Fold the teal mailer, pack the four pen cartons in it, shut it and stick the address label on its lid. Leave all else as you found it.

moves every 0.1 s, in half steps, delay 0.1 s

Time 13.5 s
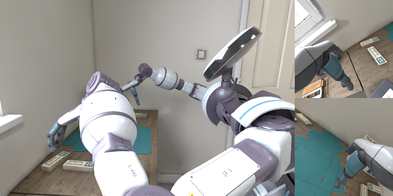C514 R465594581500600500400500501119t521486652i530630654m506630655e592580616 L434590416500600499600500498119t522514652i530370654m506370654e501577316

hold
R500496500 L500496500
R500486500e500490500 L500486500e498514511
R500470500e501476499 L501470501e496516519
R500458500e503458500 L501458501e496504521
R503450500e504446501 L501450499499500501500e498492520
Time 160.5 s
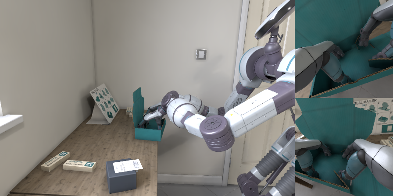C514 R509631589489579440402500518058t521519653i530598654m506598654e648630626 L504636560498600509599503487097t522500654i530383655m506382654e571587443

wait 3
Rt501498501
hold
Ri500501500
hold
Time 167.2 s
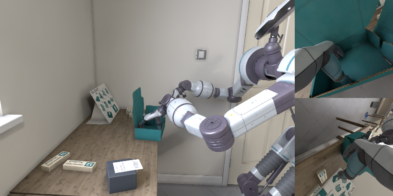C514 R525612631411543517500538407061t521517654i530599654m506599654e679596665 L504636560499600509599502488097t522499654i530383655m506382654e571587443

R494478451464518486500m500500501e476524485
R494482448466518484500
R494486448467518485500
R493488446467520485500
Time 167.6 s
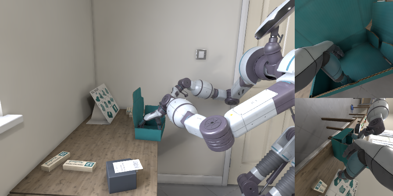C514 R524607620419557516489512401061t521517654i530599654m506598655e672601662 L504636560499600509599502488097t522499654i530383655m506382654e571587443

R494494445467522485500m500501500
R495496444468522484500
R494504442468524484500e475542463
R494508439471524484500m500502500e475548454
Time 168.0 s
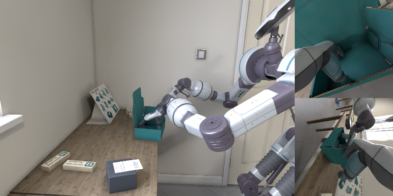C514 R524607610427567514476494403061t521517654i530599654m506599655e669605658 L504636560499600509599502488097t522499654i530383655m506382654e571587443

R492518438471524484500m500501500e474552448
R492524438474524484500i500502501e476550447
R491538442477522484500e481552444
R489544451481520485500i500504501e484546444
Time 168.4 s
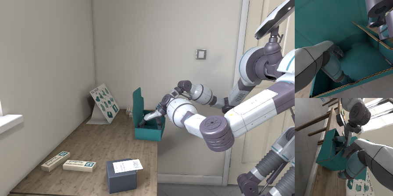C514 R523612596439579511456479413061t521517654i530596655m506600655e663618646 L504636560499600509599502488097t522499654i530383655m506382654e571587443

R489552465485514486500m500499500e489538454
R489548476491510489500i500504500
R493534487496504493500
hold
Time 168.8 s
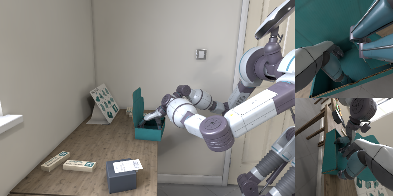C514 R522620591446584510448476418062t521517654i529600655m506599655e661623639 L504636560499600509599502488097t522499654i530383655m506382654e570587443

hold
hold
R492514506503496494500i501500500
R486528509504492490500
R482532513507486487500i501499500
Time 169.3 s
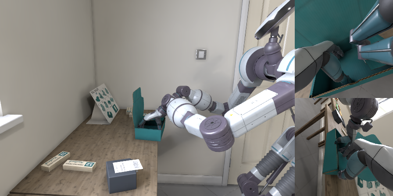C514 R522621591447584510448477417063t521517654i529601655m506599655e660623639 L504636560499600509599502488097t522499654i530383655m506382654e570587443

R483530515507482487500
R482522516508480486500i500498500
R483520515508480486500
R483518515510480487500
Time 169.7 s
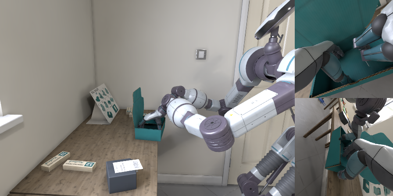C514 R519627593454588508457485411063t521517654i530601655m506599655e653617645 L504636560499600509599502488097t522499654i530383655m506382654e570587443

R483518515508478486500i500497499
R483518515508478486500
R483518512507480487500
R482520505507482487500i499497500
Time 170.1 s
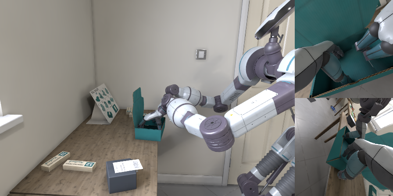C514 R517630596461592506470494405062t521517654i531600654m506599655e644611649 L504636560499600509599502488097t522499654i530383655m506382654e570587443

R479522496504484487500
R478522491504488487500
R481520488504490490500
R486512492
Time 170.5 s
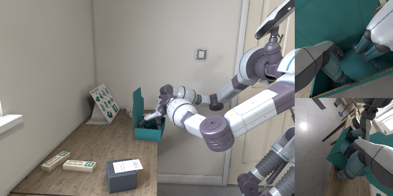C514 R513634595469595505481499402061t521517654i530598654m506599655e633608648 L504636560499600509599502488097t522499654i530383655m506382654e570587443

hold
R499502501i500500501
hold
hold
